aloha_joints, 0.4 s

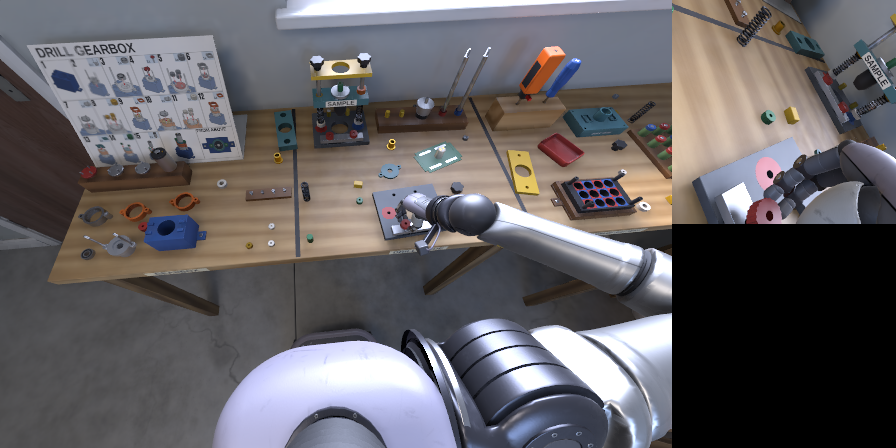R joints 134 91 22 135 51 42 -144, 384 -205 55, -1 0 -100, 92 39 -1, 17, tips 13 23 105, 20 54 105, 5 52 106, -8 35 49. Torso joints 812. Base. Head -6 63. Camera 113 -9 614, 45 -4 -89, -10 -99 0
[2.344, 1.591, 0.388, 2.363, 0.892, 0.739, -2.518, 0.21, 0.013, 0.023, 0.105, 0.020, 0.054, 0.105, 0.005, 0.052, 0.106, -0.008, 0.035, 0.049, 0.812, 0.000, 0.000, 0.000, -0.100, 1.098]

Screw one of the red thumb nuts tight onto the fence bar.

[2.323, 1.571, 0.365, 2.340, 0.866, 0.689, -2.496, 0.02, 0.013, 0.031, 0.103, 0.020, 0.051, 0.104, 0.005, 0.048, 0.104, -0.008, 0.035, 0.049, 0.812, 0.000, 0.000, 0.000, -0.099, 1.096]
